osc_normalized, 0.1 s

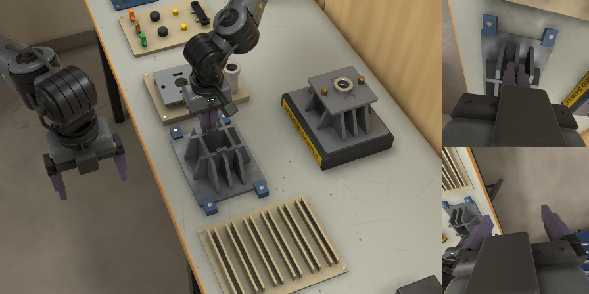R 355 -102 246, 0 0 -100, 0 -100 0, 94. L 169 177 70, 0 0 -100, 0 100 0, 7. Base. Camera 990 -113 1070, -59 23 -78, 37 93 -1

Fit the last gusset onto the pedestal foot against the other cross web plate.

[0.000, 0.000, 0.000, 0.000, 0.000, 0.000, -1.00, -0.001, -0.001, -0.007, 0.000, 0.000, 0.000, 0.99, 0.000, 0.000, 0.000]
